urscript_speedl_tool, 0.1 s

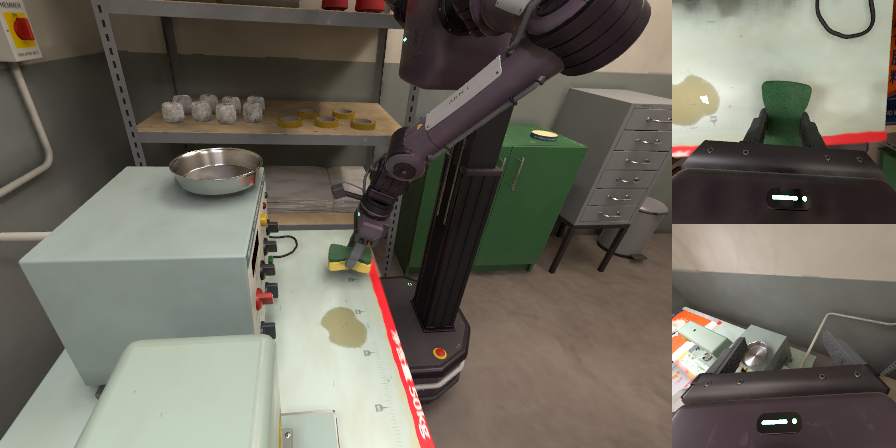R -152 -129 854, -69 40 -61, -62 11 78, 110. L 55 453 621, -31 95 2, 4 -1 100, 43. Camera 503, 2 51 86, 100 -5 0

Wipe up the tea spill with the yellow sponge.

speedl(in_tool([0.000, 0.000, 0.000, 0.00, 0.00, 0.00]), a=5) # right
rq_move(0) # right
speedl(in_tool([-0.003, -0.039, 0.000, 0.18, 0.00, -0.62]), a=5) # left
rq_move(159) # left
